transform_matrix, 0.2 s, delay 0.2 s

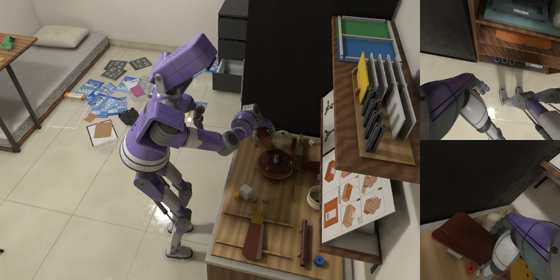R 525 169 878, -6 -4 -100, 96 26 -6, 68, tips 15 4 124, 21 88 125, 3 87 125, -12 87 122. L 122 312 681, -59 -53 -61, -65 -12 75, 96, tips 15 12 123, 21 -106 124, 4 -106 125, -13 -107 122. Base. Camera 219 -1171 2181, 0 71 -71, 100 -2 -1
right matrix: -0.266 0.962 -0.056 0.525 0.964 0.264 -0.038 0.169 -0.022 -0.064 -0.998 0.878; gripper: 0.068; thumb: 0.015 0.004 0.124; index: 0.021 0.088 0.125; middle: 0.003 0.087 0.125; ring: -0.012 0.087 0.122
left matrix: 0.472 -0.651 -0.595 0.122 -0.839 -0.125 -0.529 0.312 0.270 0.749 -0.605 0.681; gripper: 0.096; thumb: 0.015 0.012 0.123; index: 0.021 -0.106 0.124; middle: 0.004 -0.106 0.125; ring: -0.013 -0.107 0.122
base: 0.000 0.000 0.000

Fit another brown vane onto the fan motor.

right matrix: -0.267 0.962 -0.055 0.525 0.964 0.265 -0.038 0.169 -0.022 -0.063 -0.998 0.868; gripper: 0.053; thumb: 0.015 0.022 0.124; index: 0.021 0.077 0.125; middle: 0.003 0.083 0.125; ring: -0.012 0.084 0.122
left matrix: 0.472 -0.651 -0.594 0.123 -0.839 -0.125 -0.530 0.313 0.271 0.748 -0.605 0.681
